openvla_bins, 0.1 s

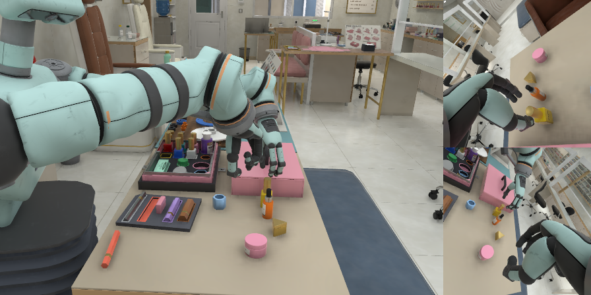R 38 45 662, -1 94 35, 61 -27 74, 11, tips 14 23 90, 15 56 92, 5 37 62. L 108 48 914, -3 93 35, -38 -34 86, 37, tips 12 -14 105, 17 -64 105, 4 -64 105. Base. Camera 466, 2 -94 -35

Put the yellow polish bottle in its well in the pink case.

128 128 128 128 128 128 33 128 128 128 128 128 128 128 128 128 128 128 127 128 128 128 118 128 128 128 128 128 128 128 128 128 128 128 128
